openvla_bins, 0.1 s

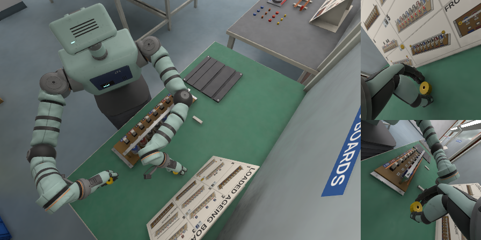R -283 242 677, 3 46 89, 80 -55 26, 21, tips 12 21 105, 20 55 106, 5 55 105. L -20 241 800, 4 46 89, -98 -14 11, 40, tips 12 -13 104, 20 -65 105, 5 -66 105. Base. Camera 832, -3 -46 -89

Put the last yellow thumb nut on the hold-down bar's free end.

128 128 128 128 128 128 19 128 128 128 128 128 128 128 128 128 128 128 128 128 128 128 120 128 126 128 128 130 128 128 130 128 128 128 128
